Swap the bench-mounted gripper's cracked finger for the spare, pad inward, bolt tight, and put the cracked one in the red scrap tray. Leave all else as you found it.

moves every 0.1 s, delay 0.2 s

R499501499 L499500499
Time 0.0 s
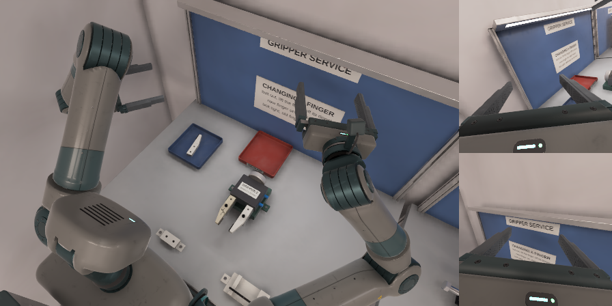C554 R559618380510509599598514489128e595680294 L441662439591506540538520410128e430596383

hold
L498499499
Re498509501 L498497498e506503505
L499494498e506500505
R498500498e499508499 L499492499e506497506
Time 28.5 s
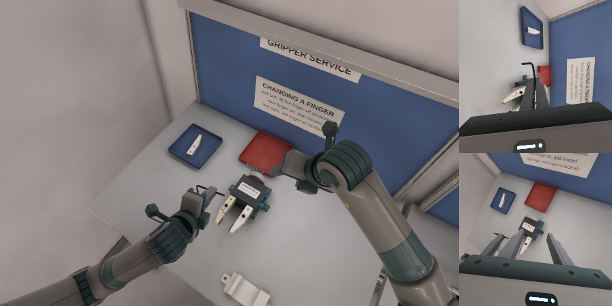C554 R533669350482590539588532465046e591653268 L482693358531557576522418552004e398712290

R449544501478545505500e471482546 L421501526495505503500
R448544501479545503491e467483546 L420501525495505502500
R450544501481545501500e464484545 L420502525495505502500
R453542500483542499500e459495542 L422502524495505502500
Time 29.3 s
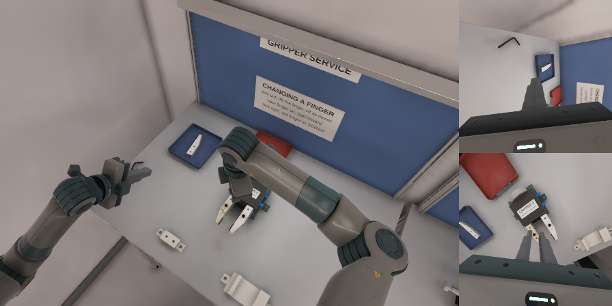C554 R503695351498600506521507403019e570646295 L435694373536566566532425558000e353703295

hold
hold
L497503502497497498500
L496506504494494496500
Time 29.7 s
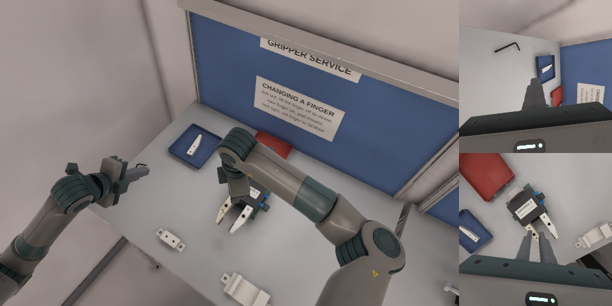C554 R504695351498600506520507402019e570647295 L435694373535567566532425558000e353703295

L493510508487487493500
L490514513481481490514
L486518517475473487508
R499501499 L484521519471468486500
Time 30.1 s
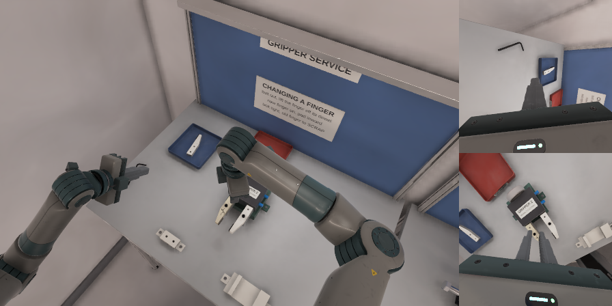C554 R503695351498600506520507402019e570647295 L433696375532572561519432570007e358703296

L483522519470464486500
L482521518470461488505
L482520517471459491500e529484528
L481518516472458493500e509473535
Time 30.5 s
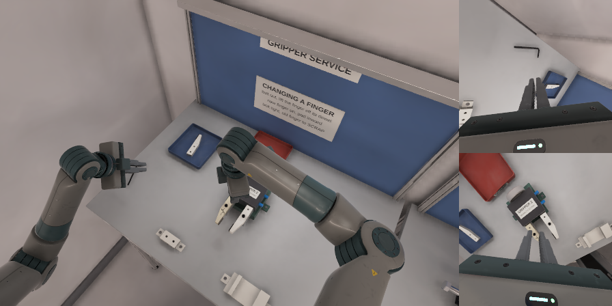C554 R504695351498600506520507402019e570647295 L428703382525586545477460589011e371703302

R499500499 L479517516474457495500e493465539
L478517516475456497505e487461539
L477516515477455500500e487458539
L478516514478455502500e490456537
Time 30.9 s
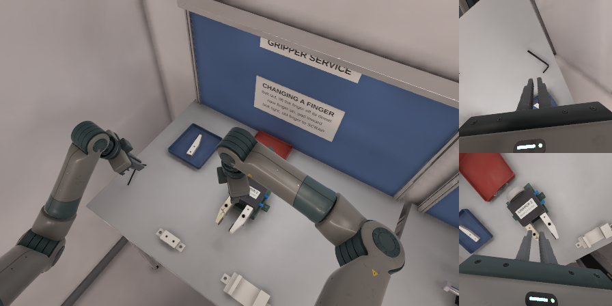C554 R504695351498600506520507402019e570647295 L422710388514596525433490574016e371694313

L480516513481457503500e493458533
L482517511484462504500e496462528
L486517508489472504500e498472520
L490516504494482503500e500483513
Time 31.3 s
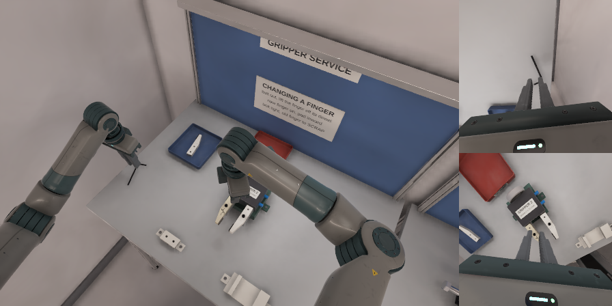C554 R504695351498600506520507402019e570647295 L415715393503600506406501534016e367681324

L495511501
hold
hold
hold
